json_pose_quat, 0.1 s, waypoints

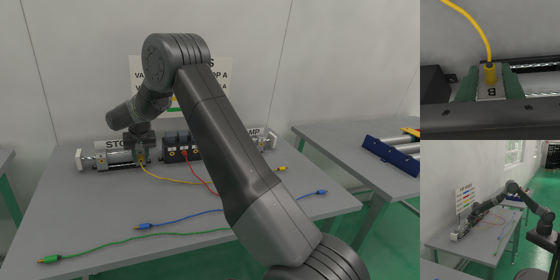R 554 499 907, 23 12 -97, -47 88 0, 32. Base. Camera -174 147 1423, 87 11 -47, 16 -98 7
{"arm": {"position": [0.554, 0.499, 0.907], "rotation": [0.127, -0.239, 0.962, 0.031], "gripper": 0.032}, "base": [0.000, 0.000, 0.000]}

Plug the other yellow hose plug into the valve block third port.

{"arm": {"position": [0.546, 0.488, 0.948], "rotation": [0.128, -0.188, 0.973, 0.023]}}
